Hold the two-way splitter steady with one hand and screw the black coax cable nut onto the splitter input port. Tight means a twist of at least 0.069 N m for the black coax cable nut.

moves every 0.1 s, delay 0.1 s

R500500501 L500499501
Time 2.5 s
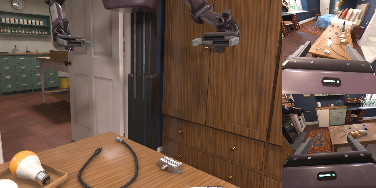C511 R432495513561515422422496437110e369429617 L557494442446515417416500554110e579453569

B500501499
B499504497
R501499501 L501500501 B499509494
B498514490
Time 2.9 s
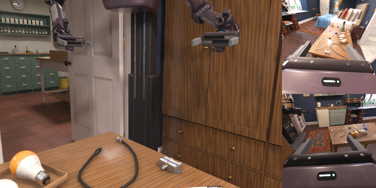C511 R432495513561515422422496438110e370429618 L557494441446516417416500555110e580453569

B498518487
B497522484
B497526481
B497530478
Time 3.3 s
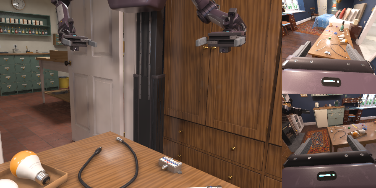C511 R438495512558515420419496441110e379429619 L560494435442516420419500559110e587453562

B497533475
B496537472
B495541469
B495545467
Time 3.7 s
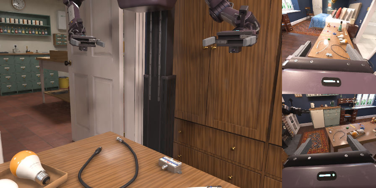C511 R449495510550515414414496449110e402429623 L562494423435516426425500566110e603453545

B495548465
B495551462
B495553460
B494556458
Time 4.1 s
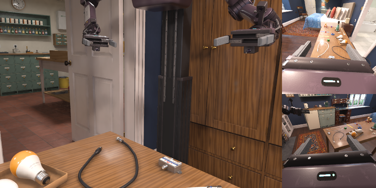C511 R463495507539515409409496460110e429429624 L565494406427515434433500574110e619453524

B494558457
B494560455
B494562454
B494564453
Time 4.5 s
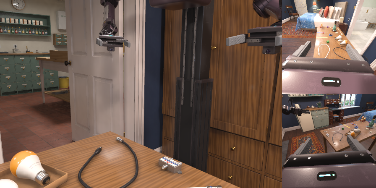C511 R476495502528515405404496471110e452429622 L566494390419515443442500582110e632453503

B494566452
B494566451
B495566451
B494567450
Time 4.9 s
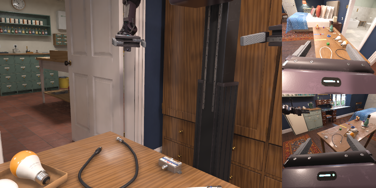C511 R492495492514515402401496485110e486429616 L564494368412515456455500589110e646453471

B494567450
B494567450
B494567451
B494567451
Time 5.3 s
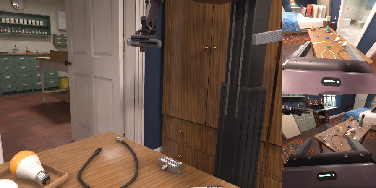C511 R506495481499515401400496501110e519429603 L558494347406515470469500595110e655453436

B494565452
B494563452
B494562454
B494560455
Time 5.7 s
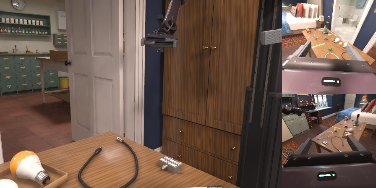C511 R518495467484515402401496516110e550429587 L550494327402515484484500599110e659453401

B494558457
B495556459
B494555460
B495551462
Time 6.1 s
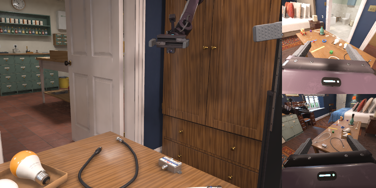C511 R524496457471514405404497529110e575428568 L537494314401516497497501600110e658453370

B495548465
B495545468
B495541470
B497536472
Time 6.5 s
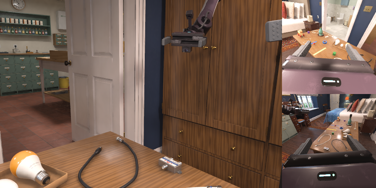C511 R534494442461515409408496539110e594428550 L532494299401515508508500600110e654452343

B497532475
B497529478
B497526481
B498521484
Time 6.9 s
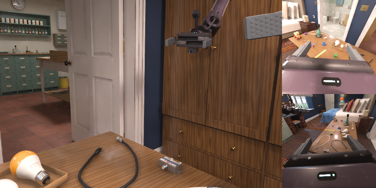C511 R536495435454515412411496546110e607428534 L523494292402516516516500599110e649452323

B498517487
B498513490
B498509493
B498505495
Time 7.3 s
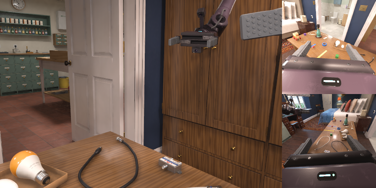C511 R537495431452515414413496548110e611428529 L519494288403516518519500598110e647452317

hold
hold
hold
hold
